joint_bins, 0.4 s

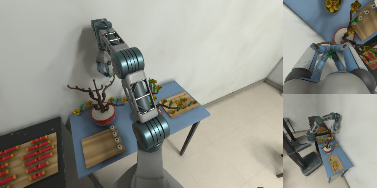R joints 47 -33 31 59 5 91 -90, 608 -237 311, 0 0 -100, 33 94 0, 7, tips 0 -11 157, 14 0 157, 0 16 156, -13 0 156. Torso joints 595. Base. Head -45 44. Camera -1 105 791, 51 -51 -69, -71 -71 0

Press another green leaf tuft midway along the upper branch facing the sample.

120 138 125 138 126 122 127 0 128 128 128 127 128 127 128 128 128 128 128 128 128 128 128 128 128 128
